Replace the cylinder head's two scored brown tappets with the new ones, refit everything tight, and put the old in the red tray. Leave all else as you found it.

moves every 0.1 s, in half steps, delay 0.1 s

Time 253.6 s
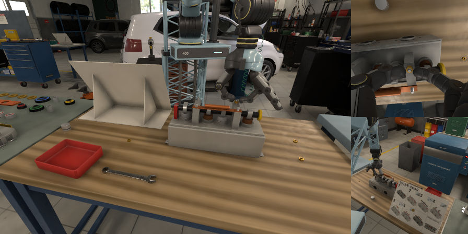C528 R553559388499600499589501455013t500481658i530624657m500517660r470625657e519407463

R499500498500594500500
R500500500500594500500e539496509
R501500502500596500500
R498500501500596500500
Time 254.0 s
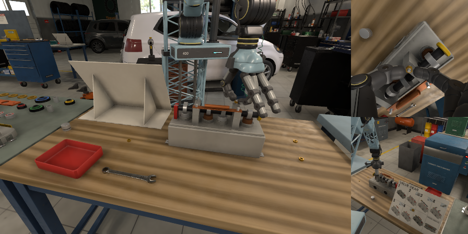C528 R553559388499600500549500413013t500481658i530624657m500517660r470625657e528406464

R500500500500594500500
R502500499500588500500
R500500500500556500500
R500500500500522500500
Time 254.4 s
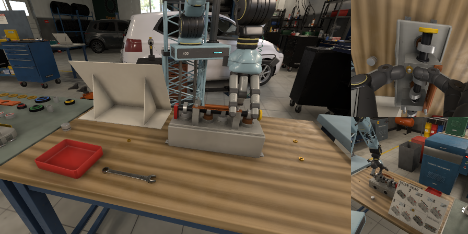C528 R553559388499600500477500403013t500481658i530624657m500517660r470625657e536406466

R498500501
hold
Rt500502500m500498500
R500500500500498500500t500501500
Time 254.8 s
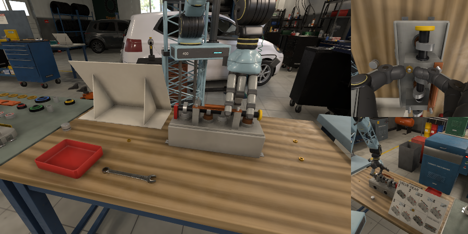C528 R553559388499600500474500404013t500481658i530624657m500517660r470625657e538406466

Rt500503498i500498502m500494497r500498502
R500500500500498500500t500501500i500501500m500499500r500500499
R500500500500498500500
R500500500500494500500t500502500i500498501m500496499r500499501
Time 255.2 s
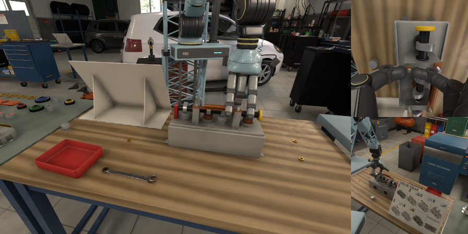C528 R553559388499600500475500403008t500483657i530625657m500514659r470623659e538406466

R500500500500486500500t500502499i500497503m500496498r500499500
R498500501500460500500t500502499i500497502m500495498r500500499
R498500501500432500500i500499500r500498501
R498500501500416500500t500503499i500499500m500495498r500494504
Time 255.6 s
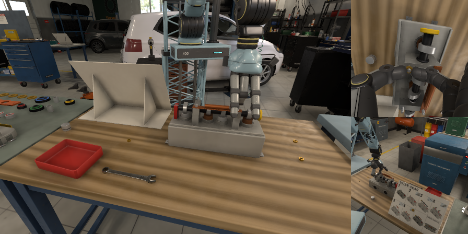C528 R553559388499600500494500400007t500483657i530618663m500513659r470620660e536406466

R498500501500414500500i500501499m500494498r500495504
R498500501500414500500t500504498i500502499m500493497r500495504
R498500501498416501500t500504498i500501499m500492497r500495504
R500500500498416501500t500505497i500499500m500492496r500493505
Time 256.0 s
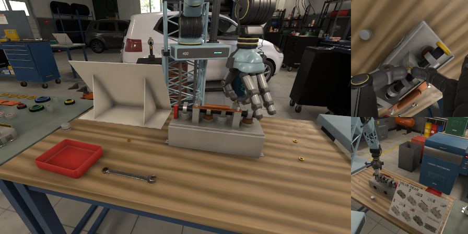C528 R553559388499600500546500411006t500484658i530614666m500513660r470615664e528406465

R500500500500416500500i500497502m500491496r500492505
R498500501500416500500i500492505r500492505
R498500501500416500500i500492505m500492496r500492505
R498500501500414500500t500505498i500492505r500492505e451510489
